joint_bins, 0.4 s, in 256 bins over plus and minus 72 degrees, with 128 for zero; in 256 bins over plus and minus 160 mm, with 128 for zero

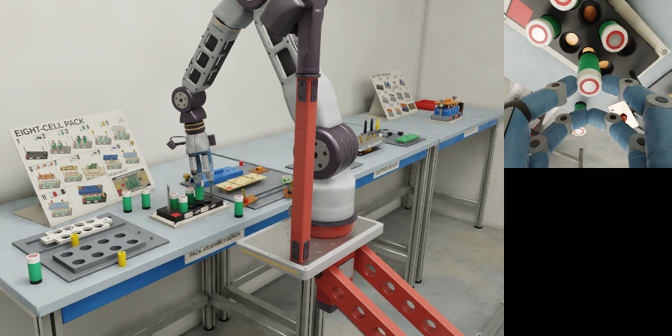R joints -8 22 124 -7 42 63, 664 33 967, -13 -10 -99, 64 -76 -1, 19, tips 18 -16 146, 18 19 147, -18 5 142, -18 -5 142. Torso joints 450. Base. Camera -374 989 1430, 64 -72 -29, -74 -67 1

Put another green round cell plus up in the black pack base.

128 129 128 128 127 128 8 128 128 128 128 128 128 128 128 128 128 128 128 128 128 128 128
